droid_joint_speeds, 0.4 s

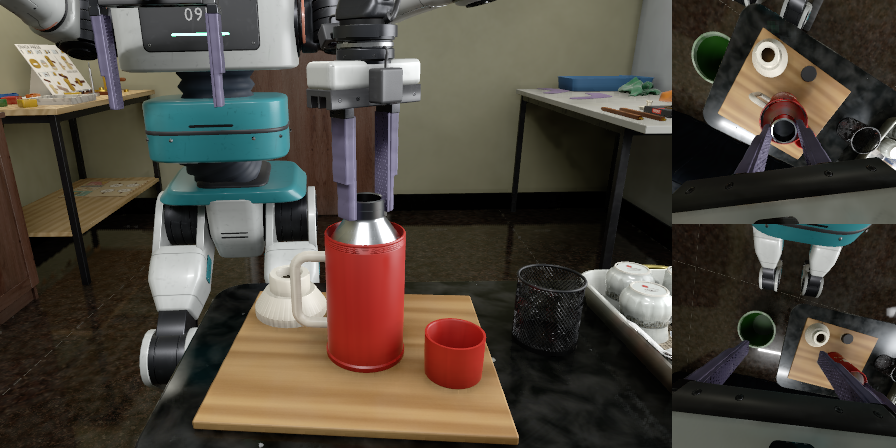R joints 112 15 -86 99 -68 96 -94, 373 -7 335, 0 0 -100, 0 100 0, 128. L joints 105 44 -107 89 101 -85 77, 512 253 217, 0 0 -100, -56 83 0, 46. Torso joints 219. Base. Camera 1090 196 391, -95 3 -32, 4 100 -2

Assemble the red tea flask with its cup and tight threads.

[0.00, 0.00, 0.00, 0.00, 0.00, 0.00, 0.00, 0.00, -0.03, 0.00, -0.01, 0.00, -0.02, 0.03, 0.00, 0.45, 0.000, 0.000, 0.000, 0.000]
